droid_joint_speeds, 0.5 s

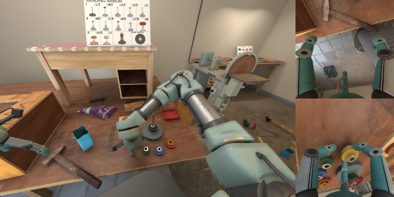R joints 101 23 -116 128 -138 94 -76, 424 -105 789, 29 -12 -95, 87 -38 31, 50, tips 0 -33 147, 29 16 147, -29 16 146. L joints 109 56 -85 118 -117 130 -71, 398 270 985, 0 0 -100, 0 -100 0, 142, tips 0 82 147, 71 -41 147, -71 -41 147. Torso joints 246. Base. Head -25 33. Camera 106 -36 1301, 76 -35 -55, -42 -91 0

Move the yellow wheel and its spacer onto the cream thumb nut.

[0.00, 0.00, 0.00, 0.00, 0.00, 0.00, 0.00, 0.61, 0.000, -0.016, 0.000, 0.021, 0.011, 0.002, -0.021, 0.011, 0.003, 0.00, 0.00, 0.00, 0.00, 0.00, 0.00, 0.00, 0.00, 0.000, 0.000, 0.000, 0.000, 0.000, 0.000, 0.000, 0.000, 0.000, 0.000, 0.000, 0.000, 0.000, 0.00, 0.00]
